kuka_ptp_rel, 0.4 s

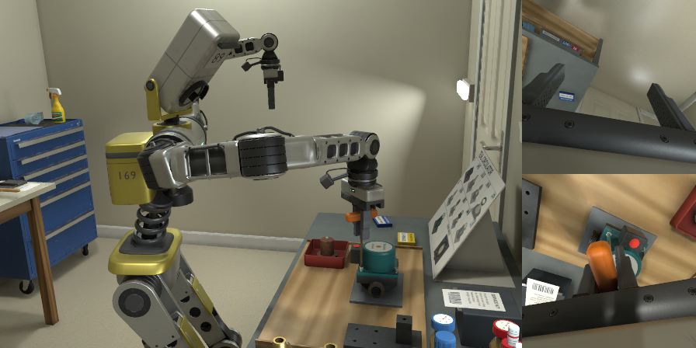R joints 104 41 -106 87 -78 84 -158, 502 -216 173, 0 1 -100, -36 93 1, 17. L joints 12 132 -1 93 133 -99 2, 311 448 404, 0 0 -100, 0 100 0, 110. Torso joints 400. Base. Camera 287 -1325 615, -1 97 -25, 100 0 -4

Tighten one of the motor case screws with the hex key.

R: PTP_REL {A1 -0.31, A2 -0.37, A3 -0.01, A4 -0.15, A5 -0.12, A6 -0.24, A7 0.23}
R: GRIP(0.0)
L: PTP_REL {A1 -0.11, A2 -0.01, A3 0.03, A4 -0.07, A5 -0.01, A6 0.02, A7 -0.03}
